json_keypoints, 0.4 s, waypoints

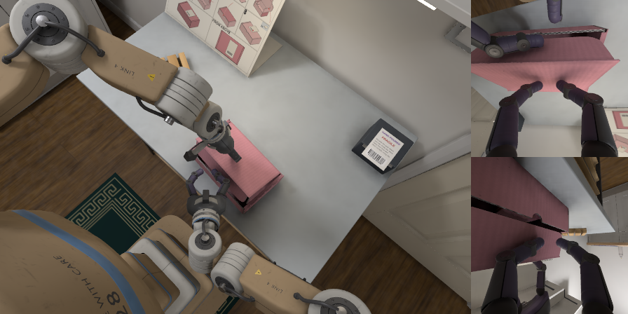R 384 57 947, 60 59 -53, -70 71 0, 19, tips 0 -17 145, 0 19 147. L 463 55 973, 23 -13 -96, 13 99 -10, 22, tips 0 19 146, 0 -19 146. Base. Camera 256 -121 1670, 27 20 -94, 67 -74 4
{"right": {"points": [311.0, -14.5, 1010.8, 397.2, 42.8, 946.9, 369.8, 70.7, 947.0], "thumb": [0.0, -16.8, 144.6], "index": [0.0, 19.0, 146.6]}, "left": {"points": [435.4, 70.9, 1088.2, 465.9, 75.5, 970.4, 460.4, 34.5, 974.7], "thumb": [0.0, 19.3, 146.0], "index": [0.0, -18.9, 146.5]}, "base": [0.0, 0.0, 0.000]}

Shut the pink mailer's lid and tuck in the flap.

{"right": {"points": [308.1, -14.3, 993.5, 396.1, 40.9, 929.5, 364.8, 72.8, 929.6], "thumb": [0.0, -23.1, 146.6], "index": [0.0, 19.3, 146.6]}, "left": {"points": [428.4, 71.8, 1072.6, 458.6, 77.2, 954.6, 452.9, 34.8, 959.1], "thumb": [0.0, 21.2, 146.7], "index": [0.0, -19.6, 146.7]}}
